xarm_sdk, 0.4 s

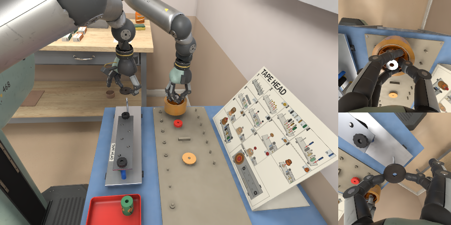R 420 149 135, -2 3 -100, -70 71 4, 41, tips 0 -30 129, 23 80 144, 0 29 131, -23 81 144. L 631 171 80, -5 -1 -100, 100 0 -5, 20, tips 0 15 145, 23 8 142, 0 -23 148, -23 6 143. Base. Camera 476 -539 583, 14 77 -63, 99 -12 7
right.set_servo_cartesian([420.3, 149.1, 135.2, 177.8, 0.3, -135.4])
right.set_gripper_position(276)
right.move_thumb(0.0, -29.8, 128.9)
right.move_index(23.0, 80.3, 143.6)
right.move_middle(0.0, 28.9, 130.9)
right.move_ring(-23.0, 80.7, 143.6)
left.set_servo_cartesian([630.7, 171.1, 79.7, -177.2, 0.5, 90.1])
left.set_gripper_position(136)
left.move_thumb(0.0, 15.2, 144.6)
left.move_index(23.0, 8.4, 142.4)
left.move_middle(0.0, -22.7, 147.6)
left.move_ring(-23.0, 5.8, 142.6)
base.move(0.0, 0.0, 0.0)

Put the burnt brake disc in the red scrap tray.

right.set_servo_cartesian([442.1, 83.3, 165.4, 176.3, 0.1, -135.4])
right.set_gripper_position(177)
right.move_thumb(0.0, -25.9, 127.5)
right.move_index(23.0, 80.0, 143.8)
right.move_middle(0.0, 23.1, 129.2)
right.move_ring(-23.0, 80.4, 143.7)
left.set_servo_cartesian([630.7, 170.8, 80.6, -177.2, 0.5, 90.1])
left.set_gripper_position(36)
left.move_thumb(0.0, 3.2, 139.9)
left.move_index(23.0, 7.7, 142.5)
left.move_middle(0.0, -1.6, 139.9)
left.move_ring(-23.0, 5.9, 142.6)
base.move(-0.1, -0.1, 0.0)
